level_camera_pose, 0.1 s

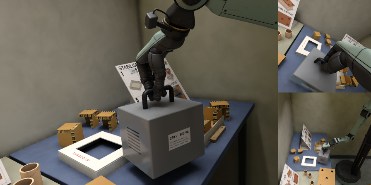R 27 132 552, -1 100 0, -56 -1 83, 0, tips 17 49 148, 23 63 150, 5 60 147, -16 61 146. Base. Camera 354, -2 22 98, 99 10 0
R507533388499600500444499583000t500500500i500500500m500500500r500500500 B500500500

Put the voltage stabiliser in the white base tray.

R507530390500600500458500591000t506527488i503481492m500498499r501495498
